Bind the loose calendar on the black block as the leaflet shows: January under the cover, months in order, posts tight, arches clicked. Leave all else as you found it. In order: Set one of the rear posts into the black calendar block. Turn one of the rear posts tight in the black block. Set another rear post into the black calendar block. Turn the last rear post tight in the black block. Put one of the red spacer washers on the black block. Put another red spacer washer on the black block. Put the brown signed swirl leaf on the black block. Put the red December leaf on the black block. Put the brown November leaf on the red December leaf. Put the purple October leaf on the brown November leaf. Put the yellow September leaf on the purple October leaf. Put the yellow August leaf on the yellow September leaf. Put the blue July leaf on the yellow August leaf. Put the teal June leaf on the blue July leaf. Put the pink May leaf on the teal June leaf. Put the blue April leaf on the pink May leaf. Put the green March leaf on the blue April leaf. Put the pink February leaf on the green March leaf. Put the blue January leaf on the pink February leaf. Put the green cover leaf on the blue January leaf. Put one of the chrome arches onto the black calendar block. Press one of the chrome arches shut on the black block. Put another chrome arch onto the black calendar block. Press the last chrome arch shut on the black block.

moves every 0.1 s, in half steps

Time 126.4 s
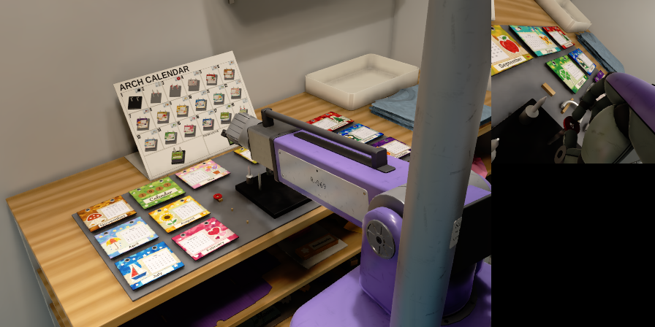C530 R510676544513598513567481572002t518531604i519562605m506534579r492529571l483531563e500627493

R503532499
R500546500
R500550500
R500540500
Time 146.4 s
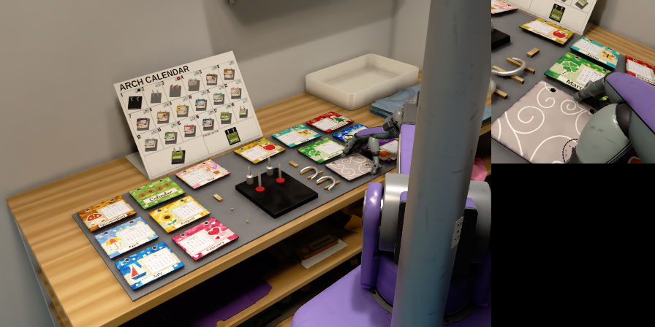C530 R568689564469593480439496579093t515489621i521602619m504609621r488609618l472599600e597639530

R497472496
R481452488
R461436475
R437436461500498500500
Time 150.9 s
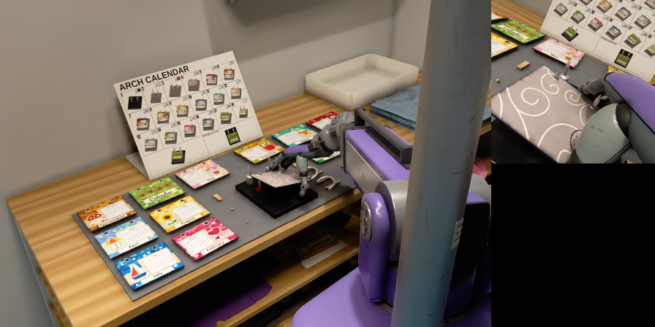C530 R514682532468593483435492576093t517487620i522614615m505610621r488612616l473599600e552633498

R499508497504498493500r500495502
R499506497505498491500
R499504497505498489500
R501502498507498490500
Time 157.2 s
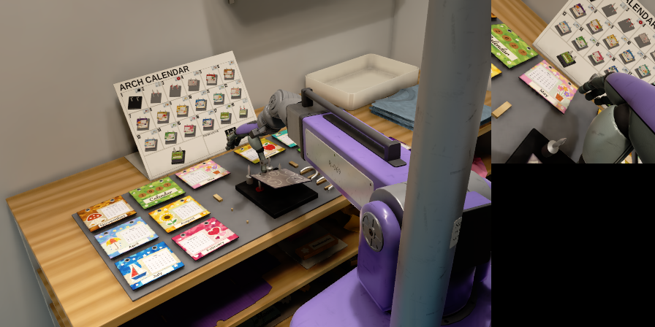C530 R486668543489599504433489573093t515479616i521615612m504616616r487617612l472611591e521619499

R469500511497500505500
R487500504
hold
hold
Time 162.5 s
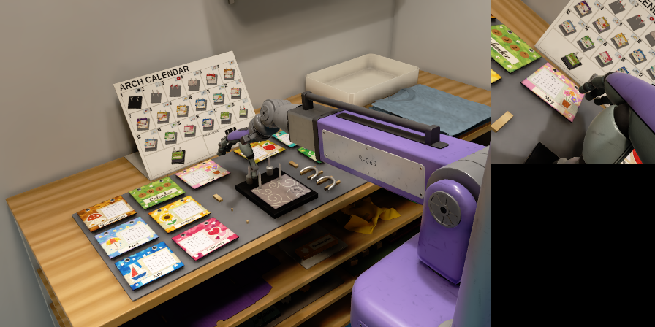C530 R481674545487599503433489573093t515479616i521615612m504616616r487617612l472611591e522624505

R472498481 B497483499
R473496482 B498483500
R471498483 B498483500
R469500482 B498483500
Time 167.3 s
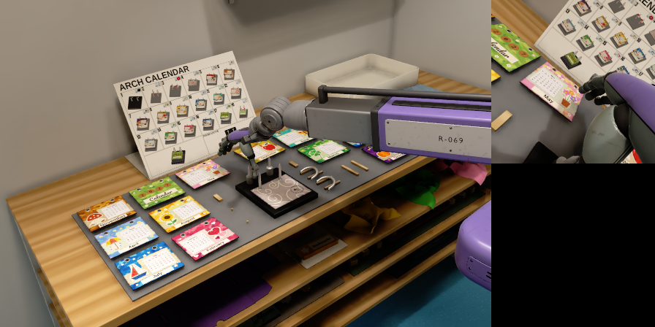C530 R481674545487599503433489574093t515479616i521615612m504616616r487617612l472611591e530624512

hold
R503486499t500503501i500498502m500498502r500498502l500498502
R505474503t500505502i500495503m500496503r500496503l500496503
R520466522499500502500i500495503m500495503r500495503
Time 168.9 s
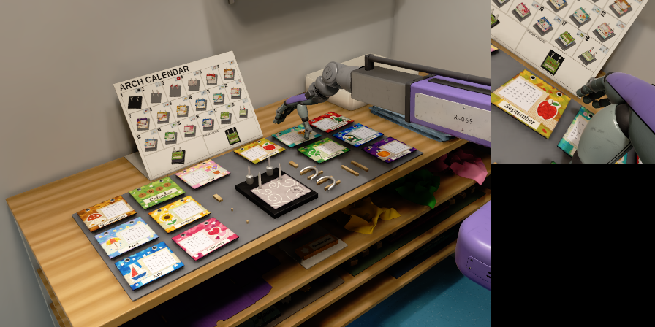C530 R524673595478597489433493574093t515484618i521609616m504611620r487612616l472607594e566623558

R573512582494500504500
R573512582494500504500
R573512582494500504500
R574514583494500504500
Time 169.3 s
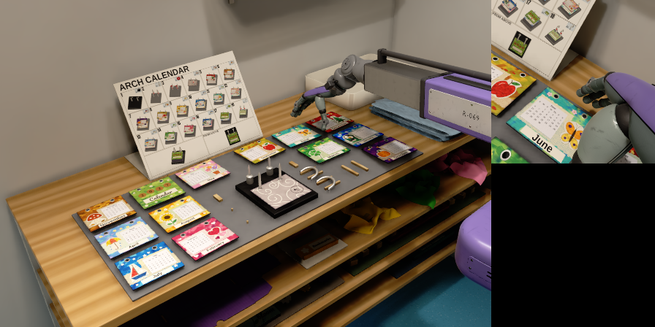C530 R538676612476596484433495574093t515484618i521609616m504611620r487612616l472607594e580626576

R573514582495500504500
R573512582495500504500
R574512580494500504500
R567510575494500504500
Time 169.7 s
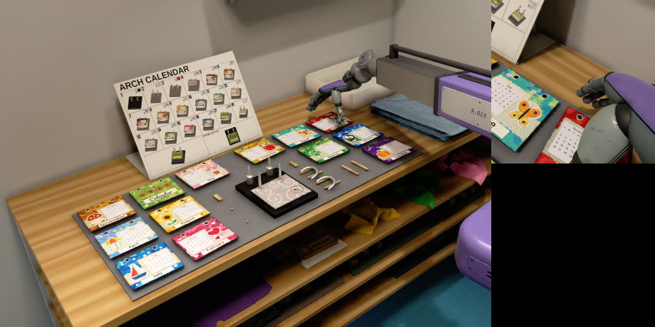C530 R553679629473594480433496574093t515484618i521609616m504611620r487612616l472607594e593630595

R560508567495500504500
R543504547496500503500
R527502530
R513500514
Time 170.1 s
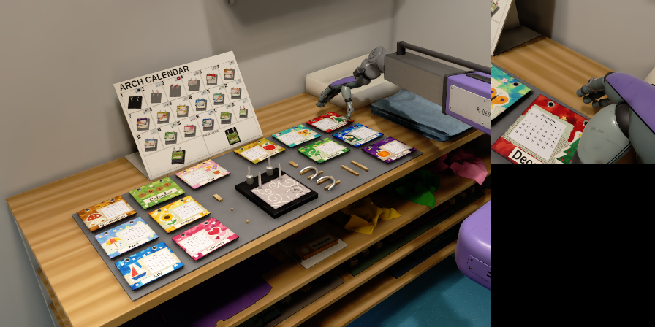C530 R561680638471593477432497574093t515484618i521609616m504611620r487612616l472607594e602632607

hold
hold
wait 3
R500496496
hold
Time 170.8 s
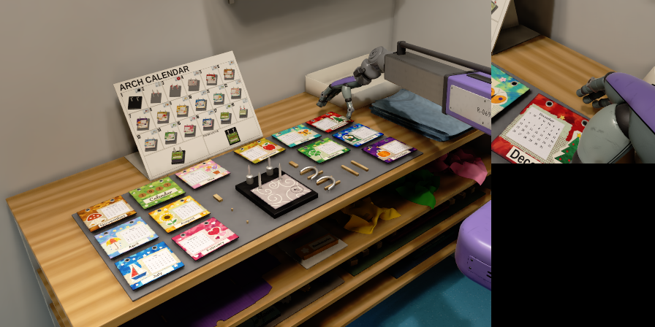C530 R561680638471593478433497574093t515484618i521609616m504611620r487612616l472607594e602632607

hold
hold
R501506498
R501516498
R501528498
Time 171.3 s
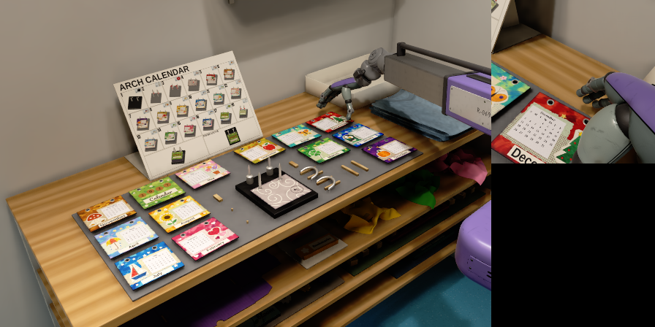C530 R561682638471593478433497574093t515484618i521609616m504611620r487612616l472607594e602633607

R502534496
R502530496
R501520498
R501510498
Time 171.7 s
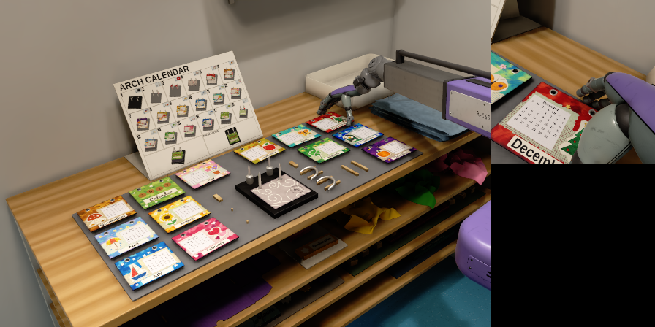C530 R561688638471593478433497574093t515484618i521609616m504611620r487612616l472607594e602639607

hold
hold
hold
Rt500503502i500496502m500495502r500498502l500497502
Rt500506504i500493504m500492503r500494504l500494504
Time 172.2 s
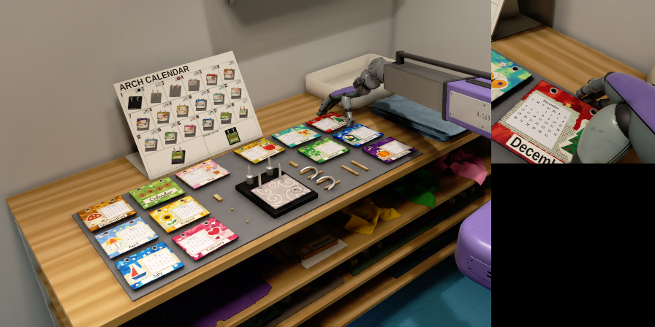C530 R561689638471593478433497574093t515485619i521607617m504609621r487611617l472606595e602639607

Rt500509503i500491504m500489502r500491503l500492505
Rt500502500i500490504m500501500r500489502l500492505
Ri500501500m500500501r500496501l500497502
Rt499508502i500502499m500498501
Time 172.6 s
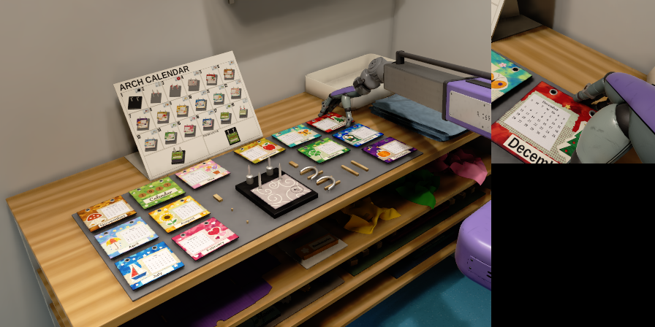C530 R561689638471593478433497574093t516486620i521602620m504607622r488605619l472598600e602639607

Ri500501500r500496501
Rt499508502i500497501r500496501
Rt499506501i500497501m500495501r500499500
Rt498505501i500498501r500494502
Rt497505500i500499500r500501500
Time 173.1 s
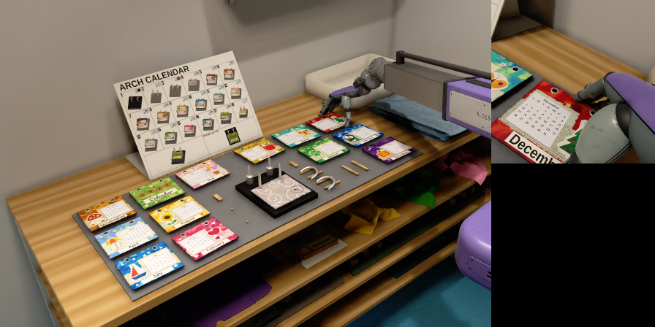C530 R561689638471593478433497574093t517489621i521601620m504608622r487607618l472599600e602639607

Rr501500500
hold
R500496500m501494501r501497501
R500486500
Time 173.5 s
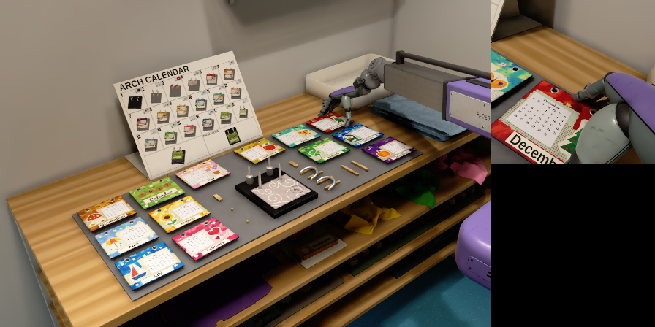C530 R561689638471593478433497574093t516490621i522601620m504609622r488608617l472599600e602639607

R498472495
R489458469t497503500r500498501
R475450443
R464454416
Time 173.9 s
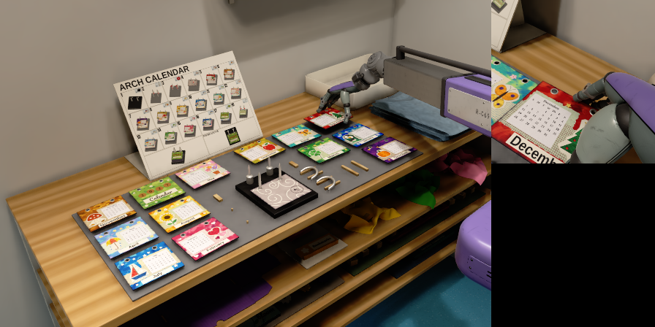C530 R559682632471593478433497574093t515489621i522601620m504609622r488609618l472599600e600633601

R460460403t499504501r500496502
R457466399499498502500
R455468399
R454472398r500494502
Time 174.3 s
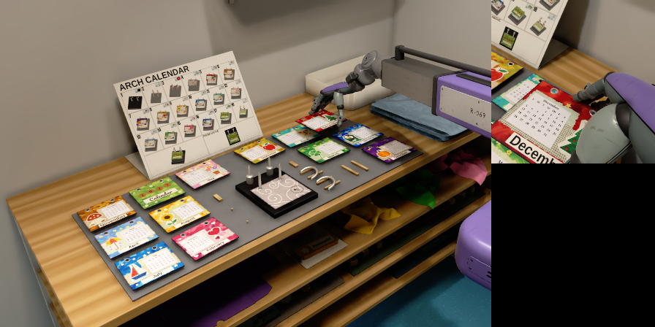C530 R550674612471593478432496573093t515489621i522601620m504609622r488608618l472599600e593627581

R454474396
R455478394
R454478396
R454480398499500502500
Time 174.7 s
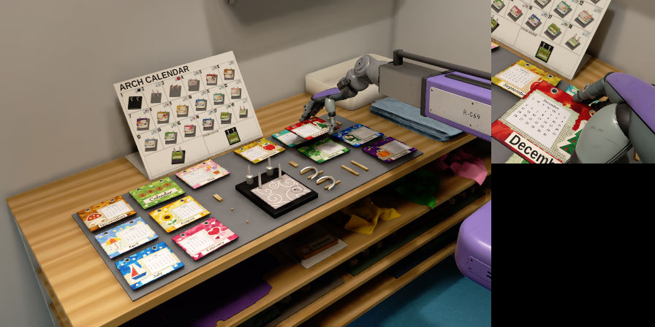C530 R540670590471593478432496574093t516489621i522601620m504608622r487607619l472599600e585622560

R454480396
R454484396
R454486396
R454488396499498502500
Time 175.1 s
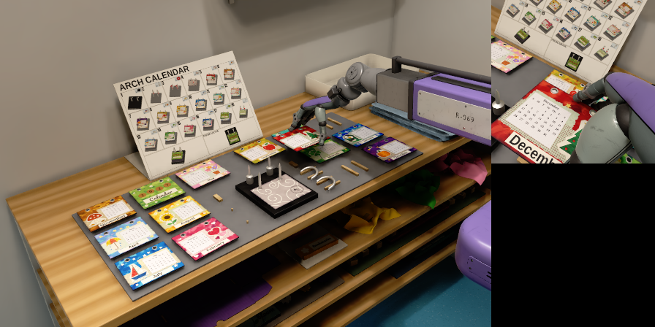C530 R530667569471593478433496574093t516489621i522601620m504608622r487607619l472599600e578620540

R455492394
R455496394
R454502396
R457508404499500502500
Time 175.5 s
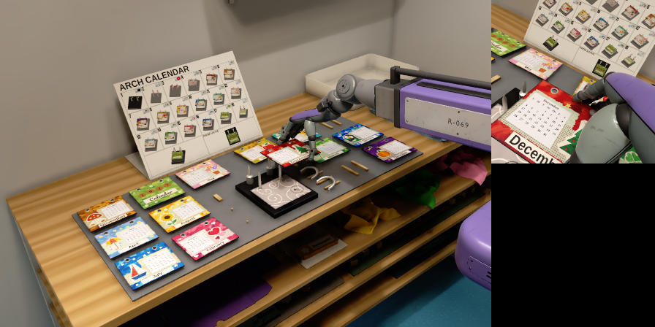C530 R520666547470593478432496573093t516489621i522601620m504608622r487607619l472599600e572619520

R461512413
R474512437
R484510461
R495504484
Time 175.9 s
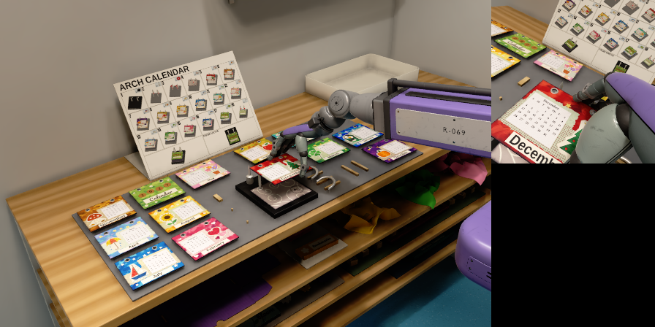C530 R514669533470593478432496573093t516489621i522601620m504608622r487607619l472599600e568621508

hold
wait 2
R503498499
R503500499
hold
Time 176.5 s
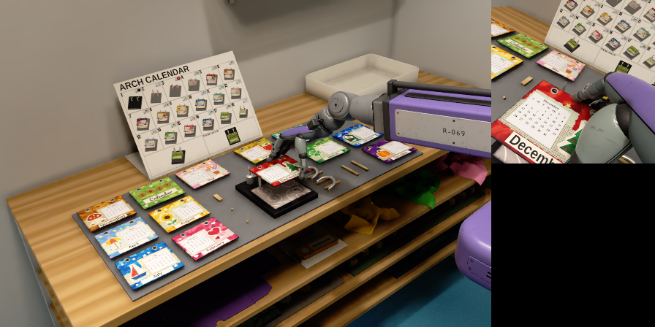C530 R513669532470593477432496573093t516489621i522601620m504608622r487607619l472599600e568621508

hold
R504498502
hold
hold
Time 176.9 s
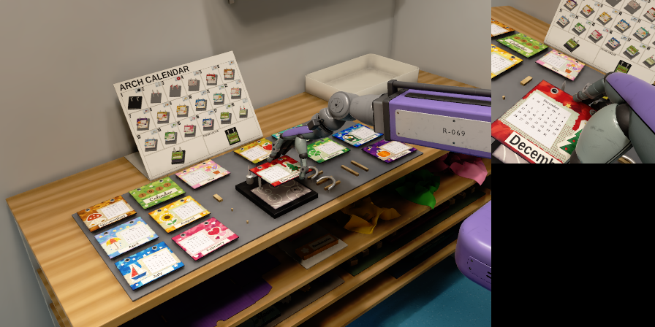C530 R514669532470593477432496573093t516489621i522601620m504608622r487607619l472599600e568622508

R500504500
R498510499
R498514499
R500514500
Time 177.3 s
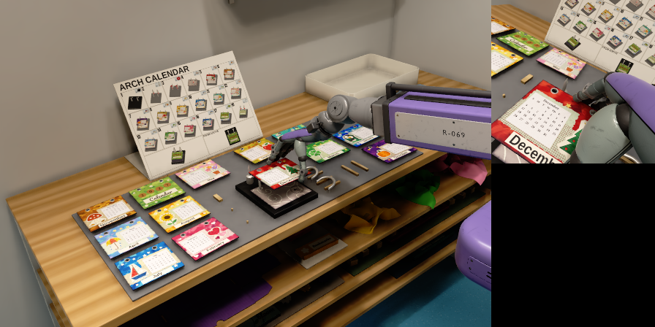C530 R513672532470593477432496573093t516489621i522601620m504608622r487607619l472599600e567623508

R503518499
R503522499
R502534501
R502542501
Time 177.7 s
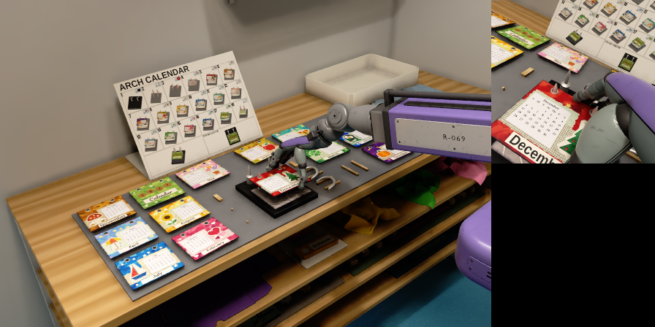C530 R513678532470593477432496573093t516489621i522601620m504608622r487607619l472599600e567628508

R502538501
R503530499r501496501
R503516499
hold
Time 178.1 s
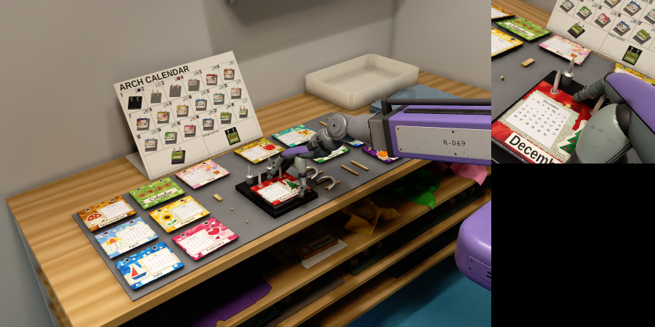C530 R513683532470593477432496573093t516489621i522601620m504608622r488607618l472599600e567633508

Rr500497501
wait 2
Rt499502500m500497501r500499501
Rt500499500m500499500r501500500
Ri500501500m500501500r500500499
Rt500499499m500501499r500501499l500501499
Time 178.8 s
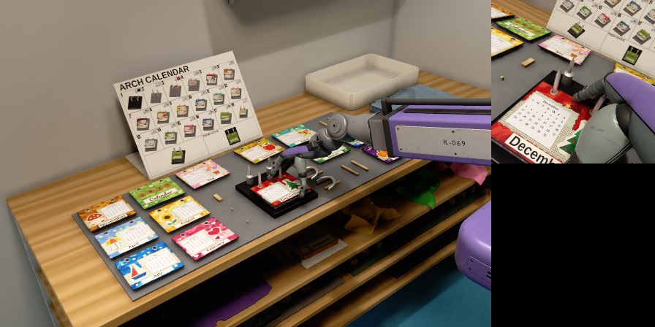C530 R513683532470593477432496573093t516487621i522601620m504609622r488608618l472599600e567633508

Rt500499499i500502499m500501499
Rm500501499r500502499l500502499
R502498501t500496498i500504498m500504497r500504498l500504498
Rt499497498i500507496m500503498l500507496
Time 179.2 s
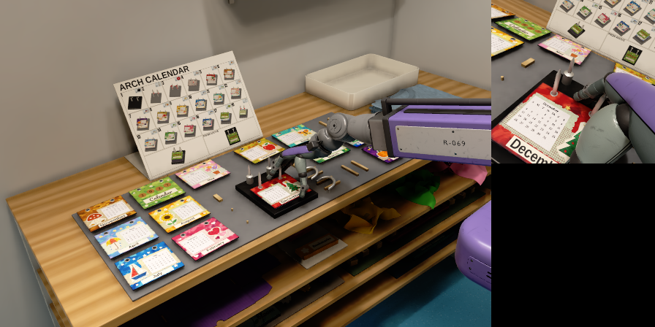C530 R513683532470593477432496573093t516486620i522603619m504611620r488611616l472601598e567633508

Ri500507496m500500499r500502499
Rr500499500
R502492501m500499501
R502478501l499501499
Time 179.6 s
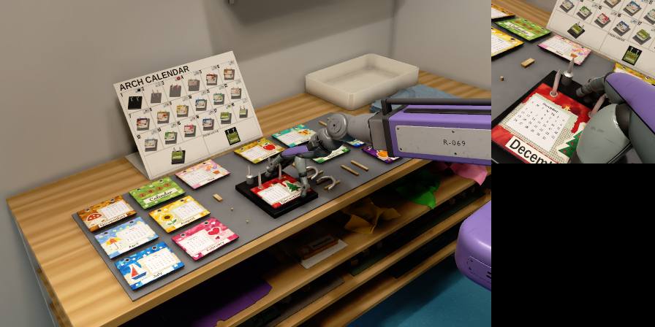C530 R513683532470593477432496573093t515484618i522610615m504612619r488612616l472607595e567633508

R503456499
R503434499
R502430501
R502446501
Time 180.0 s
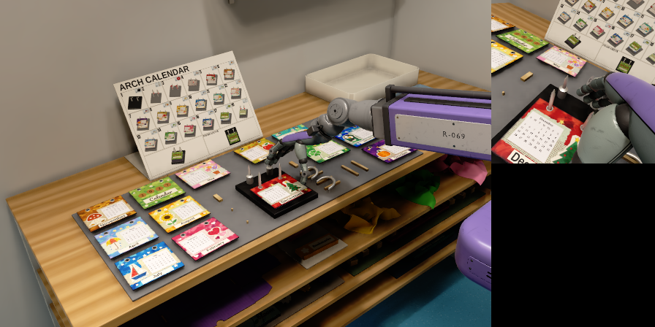C530 R513672532470593477432496573093t515484618i522610615m504612620r488611616l471607594e567623508

R500466500
hold
hold
hold
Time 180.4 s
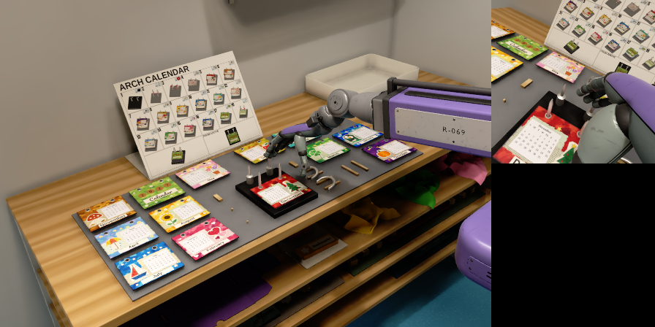C530 R513668532470593477432496573093t515484618i522610615m504612620r488611616l471607594e567620508

hold
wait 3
R502498501 B500504500
B501514500
B502529500
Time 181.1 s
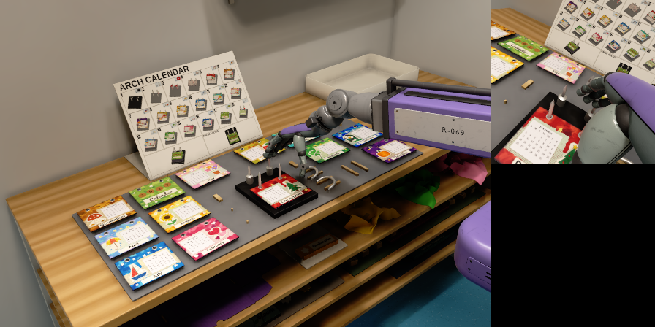C530 R512667531469592477432496573093t515484618i522610615m504612620r488611616l471607594e565620507

B503543500
B503553500
B504557500
B504557499
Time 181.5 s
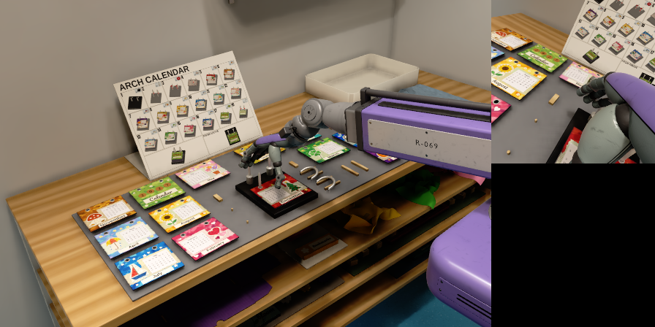C530 R493667519470593477432496573093t515484618i522610615m504612620r488611616l471607594e548620494

B503551499
B502543500
B502529500
R505498503 B501514500
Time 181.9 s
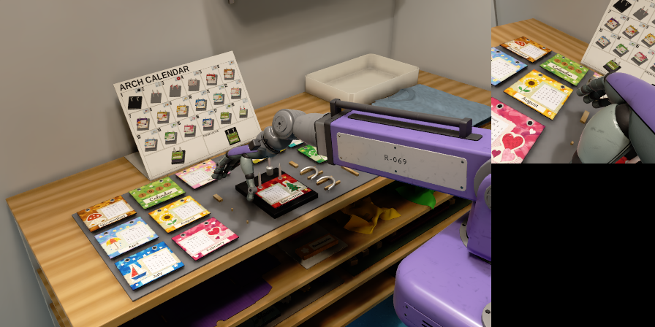C530 R478668508470593478432496573093t515484618i522610615m504612620r488611616l471607594e533620484

hold
hold
hold
hold
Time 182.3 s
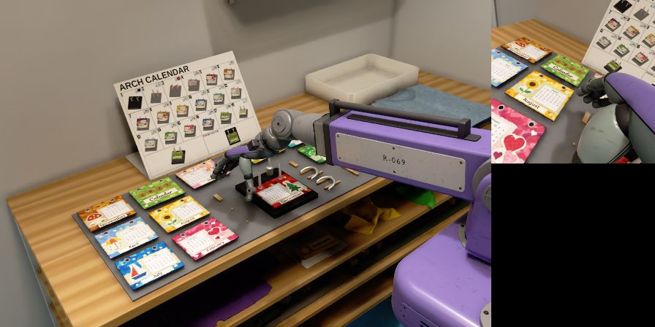C530 R478668508470593477432496573093t515484618i522610615m504612620r488611616l471607594e532620483

hold
hold
R490500502
R473502504
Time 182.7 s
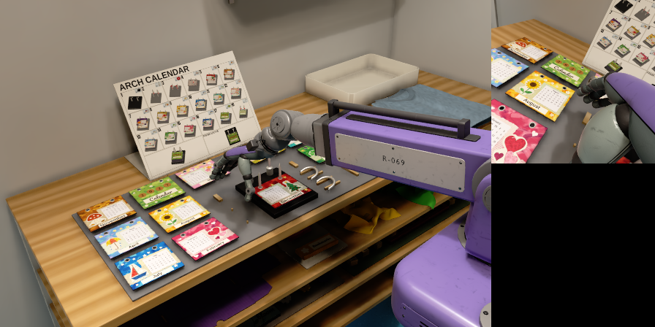C530 R477668508470593477432496573093t515484618i522610615m504612620r488611616l471607594e531620484

R448508509
R424510513500502500500
R404512516
R396514519500502500500
